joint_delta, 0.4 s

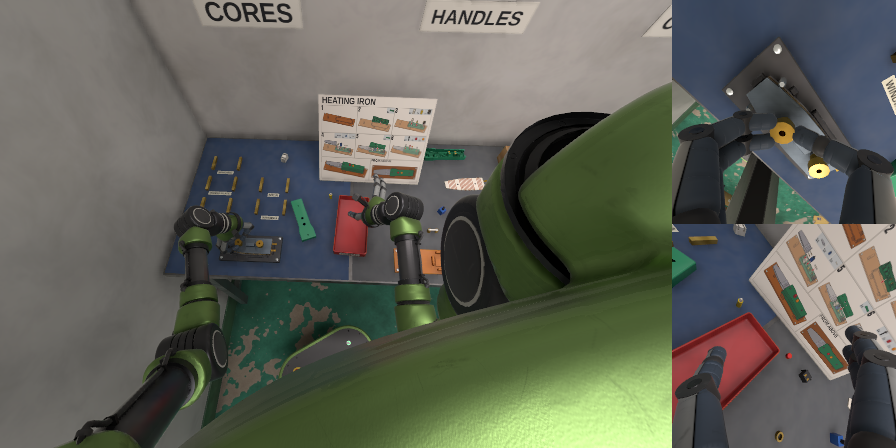R joints 28 -17 112 30 -78 18, 481 -350 151, 78 -25 -58, 20 -77 60, 126, tips 0 -75 146, 12 74 147, -12 74 147. L joints -10 18 66 35 -69 108, 575 78 51, -2 5 -100, 29 -96 -5, 15, tips 0 17 129, 12 -15 130, -12 -16 130. Torso joints 750. Base. Head -28 63. Camera 89 -31 945, 39 -21 -89, -48 -88 0

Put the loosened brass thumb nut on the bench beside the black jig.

Rt500500500i500500500m500500500 L460446576282689998485t500495498i500505498m500506497 B500500500
